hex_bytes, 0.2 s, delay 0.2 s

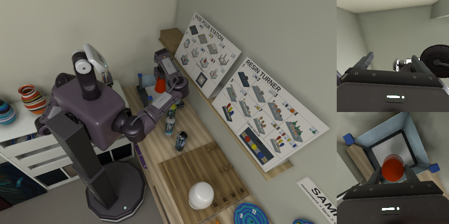R 34 916 1044, 0 94 33, 100 0 0, 64. L -327 745 827, 0 -100 0, -81 0 -59, 110. Base. Camera 1174, 7 78 63, 100 -9 0

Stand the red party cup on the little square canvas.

83B7E29757C57E086F6E38068027FF800800800000800800800
